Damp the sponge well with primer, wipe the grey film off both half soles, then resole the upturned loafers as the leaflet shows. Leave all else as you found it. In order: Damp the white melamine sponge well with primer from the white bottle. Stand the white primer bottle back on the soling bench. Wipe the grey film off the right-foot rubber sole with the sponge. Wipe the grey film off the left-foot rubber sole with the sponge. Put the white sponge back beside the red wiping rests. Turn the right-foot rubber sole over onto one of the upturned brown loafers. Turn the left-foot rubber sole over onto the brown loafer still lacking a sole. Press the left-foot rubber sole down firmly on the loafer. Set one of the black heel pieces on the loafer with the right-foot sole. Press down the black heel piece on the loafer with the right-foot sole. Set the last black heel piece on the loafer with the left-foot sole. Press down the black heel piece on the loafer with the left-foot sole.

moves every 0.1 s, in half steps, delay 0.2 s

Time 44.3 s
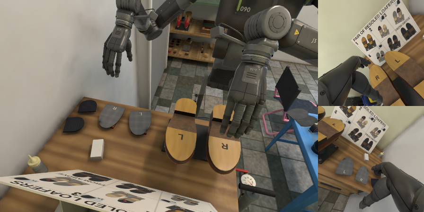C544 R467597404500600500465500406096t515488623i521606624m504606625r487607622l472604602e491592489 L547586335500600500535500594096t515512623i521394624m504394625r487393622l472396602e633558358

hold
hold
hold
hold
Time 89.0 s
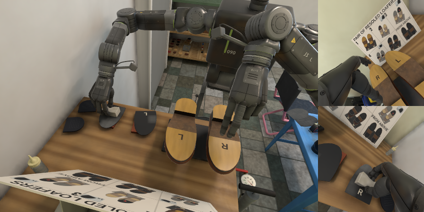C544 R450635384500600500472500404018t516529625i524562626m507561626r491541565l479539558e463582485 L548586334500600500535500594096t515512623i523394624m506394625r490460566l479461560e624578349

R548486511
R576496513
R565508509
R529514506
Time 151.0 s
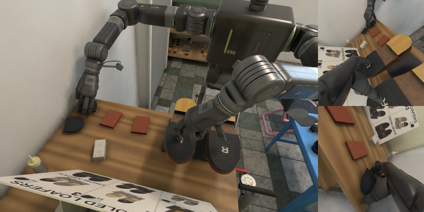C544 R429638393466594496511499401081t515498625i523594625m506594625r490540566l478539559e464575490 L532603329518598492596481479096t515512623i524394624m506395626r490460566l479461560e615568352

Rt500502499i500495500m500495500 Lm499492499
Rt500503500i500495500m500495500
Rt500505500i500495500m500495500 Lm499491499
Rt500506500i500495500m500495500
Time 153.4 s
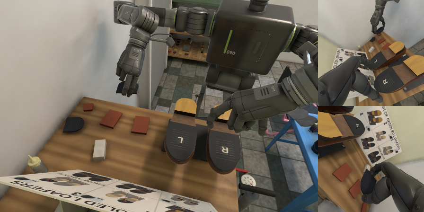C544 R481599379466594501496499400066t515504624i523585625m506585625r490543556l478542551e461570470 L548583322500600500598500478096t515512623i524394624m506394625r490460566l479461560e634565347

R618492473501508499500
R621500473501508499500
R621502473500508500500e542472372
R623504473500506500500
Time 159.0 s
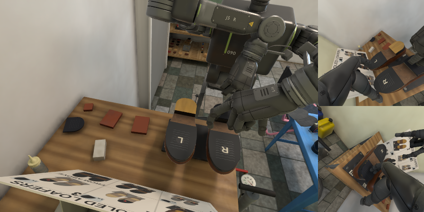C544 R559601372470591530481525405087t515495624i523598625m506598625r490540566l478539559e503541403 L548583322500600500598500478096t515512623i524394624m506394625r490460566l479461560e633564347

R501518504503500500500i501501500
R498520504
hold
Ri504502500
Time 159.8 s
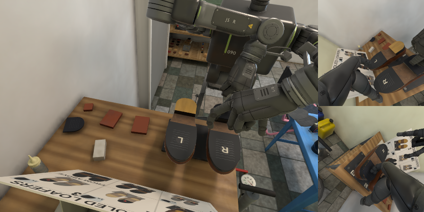C544 R560602372470591527481523404086t515495624i520596626m506598625r490540566l478539560e503541403 L548583322500600500598500478096t515512623i524394624m506394625r490460566l479461560e633565347

R493488504
R483468502506500500500i506504499
R466452501i502501499e478464536
R436458500497498500500i498498500e451466557
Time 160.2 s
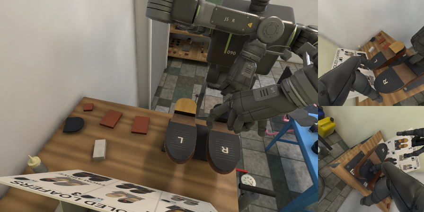C544 R558599372470591530481525405089t515495624i526600625m506598625r490540566l478539560e502540404 L548583322500600500598500478096t515512623i524394624m506394625r490460566l479461560e633565347

R405476499494496500500e425490569
R383494497494494500500e413518574
R373500495493494501500i499499500
R371504494493494501500
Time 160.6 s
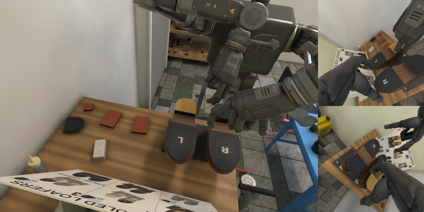C544 R536594371469592526485522404088t515495624i524598625m506598625r490540566l478539560e487537419 L548583322500600500598500478096t515512623i524394624m506394625r490460566l479461560e634564347

R373504495493496501500
R373504495491496502500 L503498503
R376502496491494502500
R373504495491494502500
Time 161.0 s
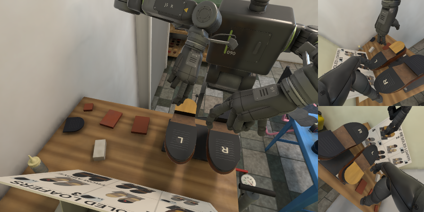C544 R507595369468593519488516402087t515495624i524598625m506598625r490540566l478539560e471547437 L548583322500600500598500478096t515512623i524394624m506394625r490460566l479461560e633564347

R374508494492494500500
R376518496493496501500
R380528497493496501500
R384542499493494501500e488534559
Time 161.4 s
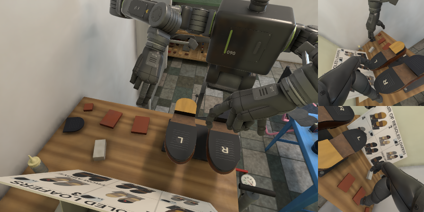C544 R479598368467594513492511401088t515495624i524598625m506598625r490540566l478539560e463558454 L547583323500600500598500478096t515512623i524394624m506394625r490460566l479461560e633565347

R388552500493496501500
R389556502493496501500
R391558501493496501500
R388560500493496501500
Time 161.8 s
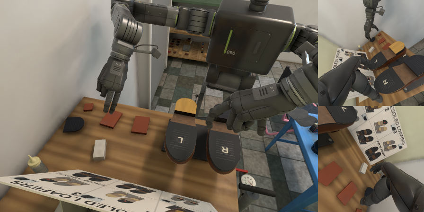C544 R457608368467594508495507400088t515495624i524598625m506598625r490540566l478539560e461565465 L548583322500600500598500478096t515512623i524394624m506394625r490460566l479461560e634565347

R391558501493496501500
R394556501493496501500
R404550500494496502500e500508484
R431534497494496502500
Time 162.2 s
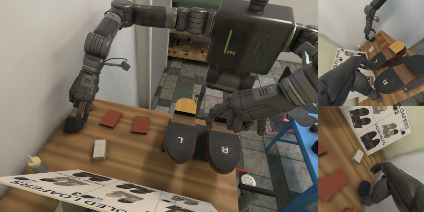C544 R430623368467594503498502400088t515495624i524598625m506598625r490540566l478539560e461570467 L547583322500600500598500478096t515512623i524394624m506394625r490460566l479461560e634565347

R456520499
R483510499
R497500500
hold
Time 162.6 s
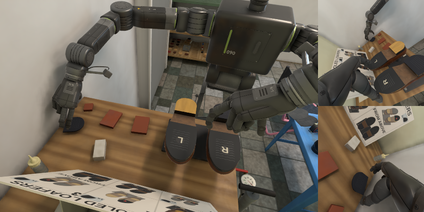C544 R421628368466594501500500400088t515495624i524598625m506598625r490540566l478539560e461571464 L547583322500600500598500478096t515512623i524394624m506394625r490460566l479461560e634565347

hold
hold
hold
R504496499
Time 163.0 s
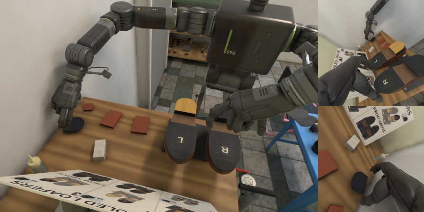C544 R421628367466594500500500400088t515495624i524598625m506598625r490540566l478539560e461571464 L548583322500600500598500478096t515512623i524394624m506394625r490460566l479461560e634565347

hold
R506496500
hold
hold
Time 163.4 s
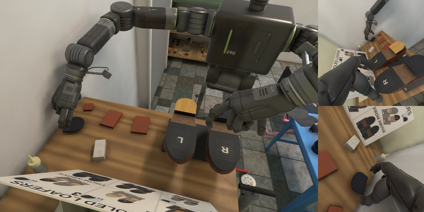C544 R421628367466594500500500400088t515495624i524598625m506598625r490540566l478539560e461571464 L548583322500600500598500478096t515512623i524394624m506394625r490460566l479461560e634565347

R503510500
R503526500
R503538500
R501542501499502501500
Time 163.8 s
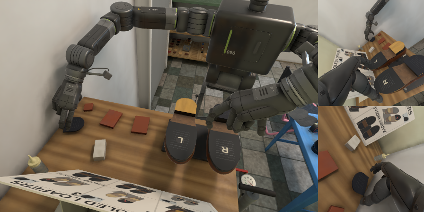C544 R421631367466594500500500400088t515495624i524598625m506598625r490540566l478539560e461572464 L548583322500600500598500478096t515512623i524394624m506394625r490460566l479461560e634565347

R501534501
R503518500
R503504500
hold
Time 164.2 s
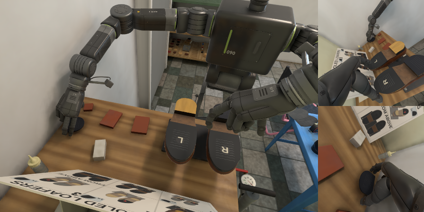C544 R421639367466594500499500400088t515495624i524598625m506598625r490540566l478539560e461574463 L547583322500600500598500478096t515512623i524394624m506394625r490460566l479461560e634565347

hold
Rt500506500i500495500m500495500
hold
Rt500506500i500495500m500495500
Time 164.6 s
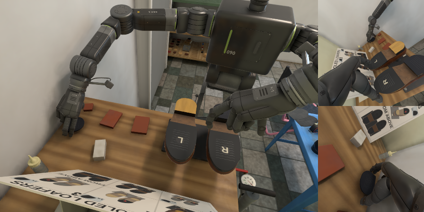C544 R421639367466594500499500400082t515498624i524595625m506595625r490540566l478539560e461574463 L548583322500600500598500478096t515512623i524394624m506394625r490460566l479461560e634565347

Rt499506500i500495500m500495500
Rt499506500i500495500m500495500
Rt500506500i500495500m500495500
Rt500501500i500495500m500501500
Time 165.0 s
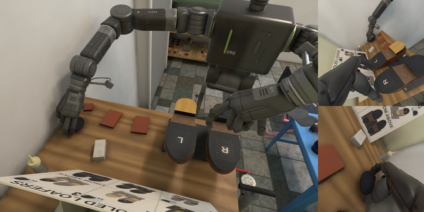C544 R421639367466594500499500400070t515504624i524589625m506591626r490540566l478539560e461574463 L548583322500600500598500478096t515512623i524394624m506394625r490460566l479461560e634565347

Rt500503500i500499500m500499500
Rt500508500i500498500m500497499r500500499l501500498
Rt500512500i500496500m500495499r500500497
R504492502l501500497
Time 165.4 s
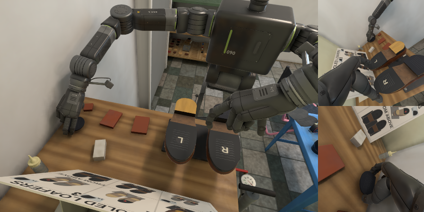C544 R421639367466594500499500400069t515505624i524588625m506590625r490540565l479539559e461574463 L547583322500600500598500478096t515512623i524394624m506394625r490460566l479461560e634565347

R504482502t500511500i499494500m500494500r500500497
R514464501500496500500r500500497l501500498
R530446500500492500500t501511500l501500498
R555434502500484500500r500500497l500500498
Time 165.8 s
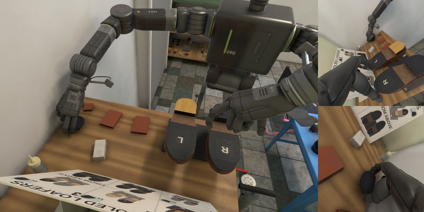C544 R423634367466594499501500400068t515506624i524588625m506590625r490540561l479539556e461573464 L547583322500600500598500478096t515512623i524394624m506394625r490460566l479461560e634565347

R583430503500476500500
R603430505500470500500t500511500r500501497l500500498
R612430505501468499500e500482521
R616430504501466499500r500501498l500501498
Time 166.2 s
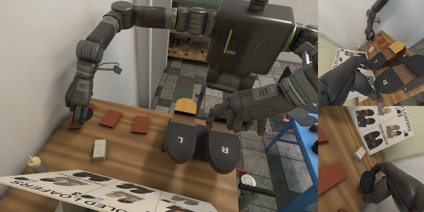C544 R438621367466594494516499401068t515506624i523588625m506590625r490540559l479540554e461571470 L548583322500600500598500478096t515512623i524394624m506394625r490460566l479461560e634565347

R617430503501466499500
R619430504501466499500
R616432504501466499500r500501499l500501499
R620440503501462499500
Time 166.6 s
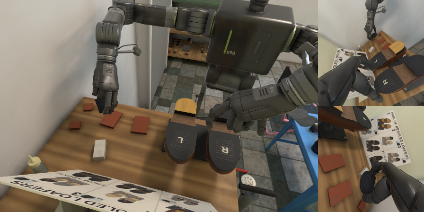C544 R466605368469594485543500410068t515506624i523588625m506590625r490541557l478541552e461568472 L548583322500600500598500478096t515512623i524394624m506394625r490460566l479461560e633565347

R623454503501460499500e500482476
R627474502500456497500r499502499e500482470
R630490502499452499500e501486462
R633504502500450500500e501490453
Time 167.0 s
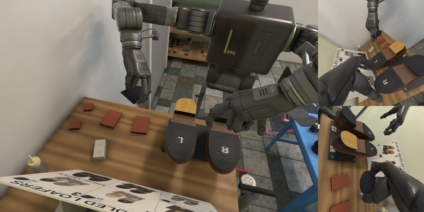C544 R489597368474594478565500424068t515506624i523588625m506590625r490542556l478541551e461564468 L548583322500600500598500478096t515512623i524394624m506394625r490460566l479461560e634564347

R633508499501448499500e503490441
R620512500500452497500e506490441
R598518501500462497500
R571520501499474499500
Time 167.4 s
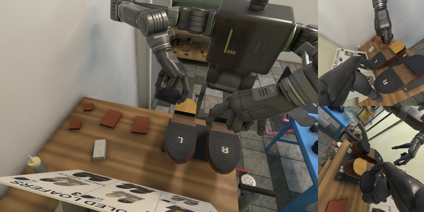C544 R516599367484594470588500453068t515506624i523588625m506590625r489543556l478541551e462562456 L548583322500600500598500478096t515512623i524394624m506394625r490460566l479461560e633565347

R540518502500486500500
R515512502500494500500
hold
hold
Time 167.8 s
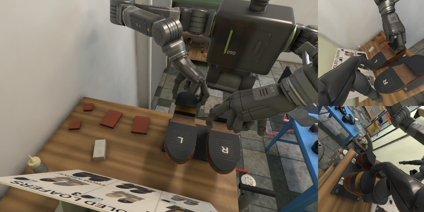C544 R526603367488594468594500465068t515506624i523588625m506590625r489543556l478541551e463562451 L548583322500600500598500478096t515512623i524394624m506394625r490460566l479461560e633564347

hold
hold
R503504500499498501500
R503512500497498503500
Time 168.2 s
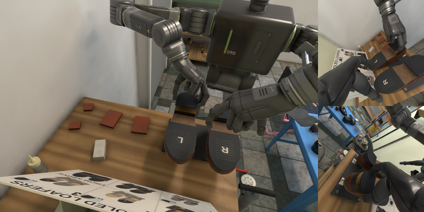C544 R526603367488594468594500465068t515506624i523588625m506590625r489543556l478541551e463563451 L547583322500600500598500478096t515512623i524394624m506394625r490460566l479461560e633565347

R503516500498498504500
R503518500498498504500
R503514500
R503508500
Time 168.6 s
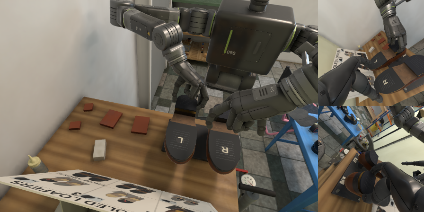C544 R526607367487593467594501467068t515506624i523588625m506590625r489543556l478541551e463564450 L548583322500600500598500478096t515512623i524394624m506394625r490460566l479461560e633565347

hold
hold
hold
Rt500505500i500497500m500497500
